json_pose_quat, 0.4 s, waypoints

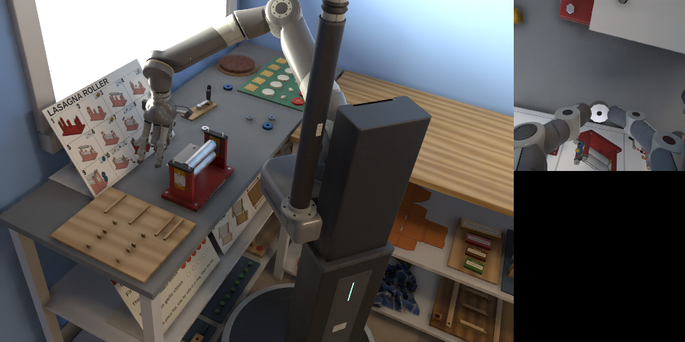R 482 374 935, 0 0 -100, -78 63 0, 18, tips 0 -22 175, 30 105 172, 0 20 177, -30 105 172. Base. Camera -822 657 1870, 71 -35 -62, -38 -92 8
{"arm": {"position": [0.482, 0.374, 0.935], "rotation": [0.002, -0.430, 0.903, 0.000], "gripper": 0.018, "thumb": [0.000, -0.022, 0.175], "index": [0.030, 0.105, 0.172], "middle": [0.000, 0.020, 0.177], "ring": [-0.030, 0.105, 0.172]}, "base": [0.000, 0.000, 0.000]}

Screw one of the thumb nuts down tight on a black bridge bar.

{"arm": {"position": [0.451, 0.376, 1.040], "rotation": [-0.006, -0.623, 0.782, 0.000], "gripper": 0.003, "thumb": [0.000, -0.010, 0.170], "index": [0.030, 0.101, 0.174], "middle": [0.000, 0.000, 0.169], "ring": [-0.030, 0.099, 0.174]}}
